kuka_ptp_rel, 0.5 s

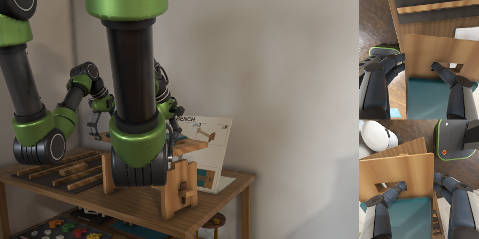R joints -47 21 104 -28 -95 -142, 472 123 963, -1 0 -100, -100 1 1, 48, tips 0 -32 145, 12 33 146, -12 33 146. L joints 35 11 119 22 -96 154, 474 445 965, -1 0 -100, 100 0 -1, 48, tips 0 32 144, 12 -33 146, -12 -33 146. Torso joints 616. Base. Camera -147 -524 1169, 72 68 -14, 68 -73 -2

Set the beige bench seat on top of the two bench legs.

R: PTP_REL {A1 0.15, A2 -0.21, A3 0.40, A4 0.13, A5 -0.04, A6 -0.12}
R: GRIP(32.8)
R: SET_index({index_x 0.0, index_y 0.0, index_z -1.0})
R: SET_middle({middle_x 0.0, middle_y 0.0, middle_z -1.0})
L: PTP_REL {A1 -0.24, A2 -0.10, A3 0.34, A4 -0.20, A5 -0.10, A6 0.18}
L: GRIP(32.9)
SET_base({forward -2.0, left -11.1, turn_left -0.22})
